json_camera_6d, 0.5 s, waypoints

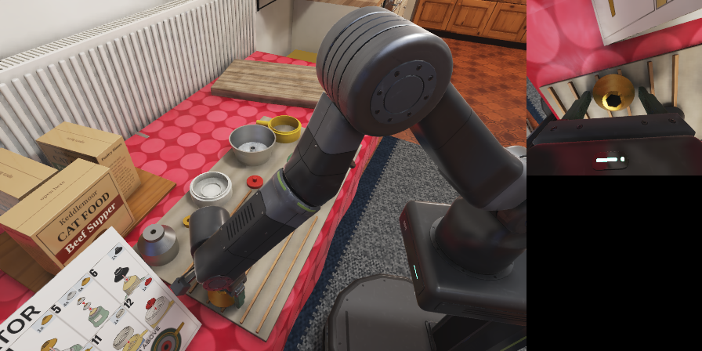R -91 262 678, 1 72 69, -78 -43 45, 88. Base. Camera 687, 0 -72 -69
{"arm": {"position": [-0.091, 0.262, 0.678], "rotation": [-0.620, 0.547, -0.563, -0.785, -0.427, 0.450], "gripper": 0.088}, "base": [0.000, 0.000, 0.000]}

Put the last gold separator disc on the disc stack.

{"arm": {"position": [-0.091, 0.262, 0.678], "rotation": [-0.620, 0.542, -0.567, -0.785, -0.426, 0.450], "gripper": 0.064}, "base": [0.000, 0.000, 0.000]}
